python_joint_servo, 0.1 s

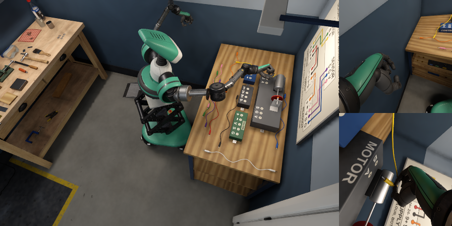R joints 118 35 -120 74 22 -52 24, 783 -322 156, 50 -82 -29, 86 51 5, 0, tips 18 37 107, 19 52 108, 7 45 63, -10 43 56, -22 41 51. L joints 23 64 35 116 85 -103 29, 423 392 218, 0 -34 -94, -100 -8 3, 9, tips 17 -30 106, 18 -64 108, 6 -43 74, -10 -40 66, -22 -39 60. Torso joints 183. Base. Camera -97 -999 1347, 7 50 -86, 94 -33 -11
right.servo_j([2.058, 0.613, -2.102, 1.292, 0.381, -0.910, 0.410])
right.gripper.move(0.000)
right.move_thumb(0.018, 0.037, 0.107)
right.move_index(0.019, 0.052, 0.108)
right.move_middle(0.007, 0.045, 0.063)
right.move_ring(-0.010, 0.043, 0.056)
right.move_little(-0.022, 0.041, 0.051)
left.servo_j([0.408, 1.125, 0.617, 2.022, 1.480, -1.792, 0.511])
left.gripper.move(0.009)
left.move_thumb(0.017, -0.030, 0.106)
left.move_index(0.018, -0.064, 0.108)
left.move_middle(0.006, -0.043, 0.074)
left.move_ring(-0.010, -0.040, 0.066)
left.move_little(-0.022, -0.039, 0.060)
torso.move(0.183)
base.move(0.000, 0.000, 0.000)

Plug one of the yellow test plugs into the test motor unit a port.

right.servo_j([2.016, 0.600, -2.133, 1.283, 0.232, -0.944, 0.471])
right.move_thumb(0.018, 0.043, 0.103)
right.move_index(0.020, 0.046, 0.105)
right.move_little(-0.021, 0.042, 0.052)
left.move_middle(0.006, -0.043, 0.075)
left.move_little(-0.021, -0.039, 0.060)
